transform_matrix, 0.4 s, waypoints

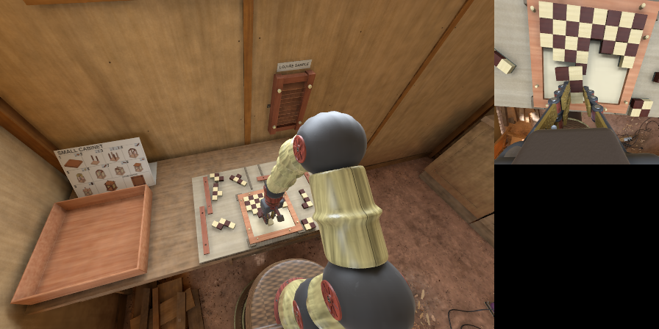R 407 2 88, 0 -1 -100, 21 -98 1, 26. Base. Camera 51 179 969, 62 -11 -77, -18 -98 0
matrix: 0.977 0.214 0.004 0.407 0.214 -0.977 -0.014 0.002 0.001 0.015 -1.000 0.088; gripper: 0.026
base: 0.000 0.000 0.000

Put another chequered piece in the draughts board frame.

matrix: 0.997 0.081 0.002 0.408 0.081 -0.997 -0.007 0.026 0.001 0.008 -1.000 0.075; gripper: 0.017
